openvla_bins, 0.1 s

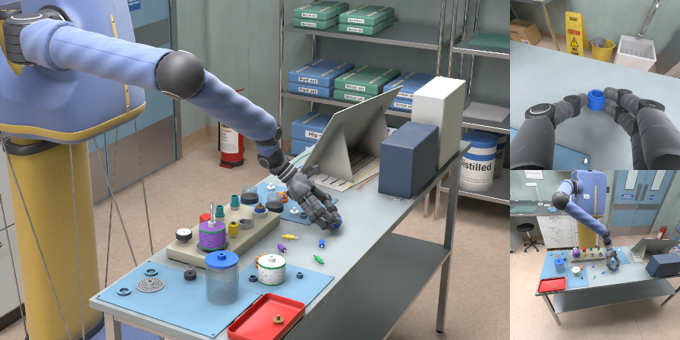R 232 144 2418, 71 70 6, -29 37 -88, 24, tips 0 -22 176, 15 24 178, -15 25 178. Base. Camera 1052, 0 -92 -38

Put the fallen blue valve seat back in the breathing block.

128 129 129 128 128 128 15 128 128 128 128 128 128 128 127 127 128 128 128
